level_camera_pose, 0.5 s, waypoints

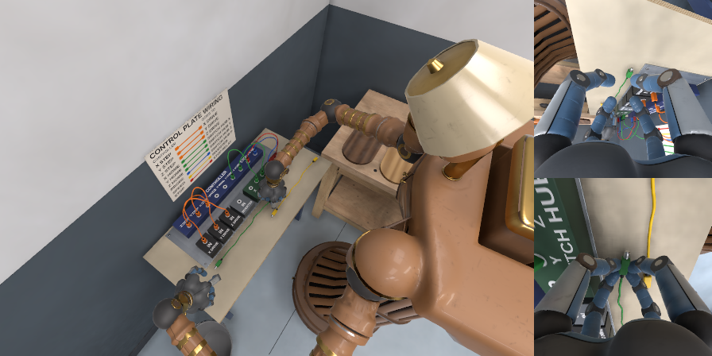R 8 1190 627, -4 100 4, 11 4 -99, 13, tips 0 -16 177, 17 7 175, 4 16 175, -15 -6 175. L -248 1095 214, 17 87 47, -87 35 -33, 43, tips 0 31 179, 32 0 179, 0 -31 179, -31 0 179. Base. Camera 1221, -1 84 54, 100 1 0
R502797407496600504511504401013t500500500i500500500m500500500r500500500 L438774304517587547413535467043t500500500i500500500m500500500r500500500 B500500500

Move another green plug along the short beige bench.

R510777404497600502513503401000t500526482i465487473m494465473r534513474 Lt500500499i500499499
